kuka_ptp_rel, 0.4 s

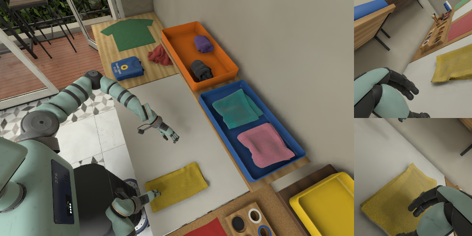R joints 33 38 -69 137 37 -122 128, 330 -79 820, 10 8 -99, 100 -4 9, 40, tips 12 13 105, 18 66 105, 3 66 105. L joints 62 64 -69 109 68 -30 32, 515 121 897, 12 -24 -96, -68 68 -26, 34, tips 13 -16 105, 18 -63 105, 4 -63 106. Torso joints 245. Base. Camera 405 -198 1696, 21 46 -86, 92 -39 1

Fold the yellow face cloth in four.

R: PTP_REL {A1 -0.18, A2 1.09, A3 -2.72, A4 -2.33, A5 -4.77, A6 4.98, A7 -0.27}
R: GRIP(43.6)
